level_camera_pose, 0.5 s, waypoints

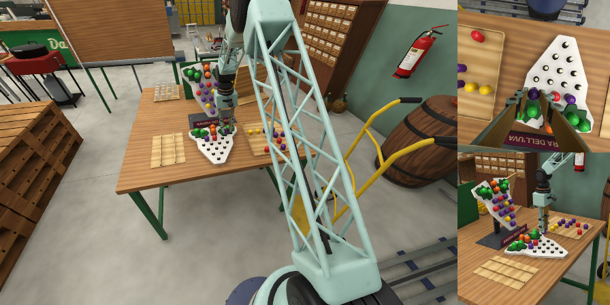R -13 661 896, 1 100 -1, -97 1 -23, 32. Camera 1591, 0 70 71, 100 0 0
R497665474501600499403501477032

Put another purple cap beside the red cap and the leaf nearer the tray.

R489669475500600500403500477000
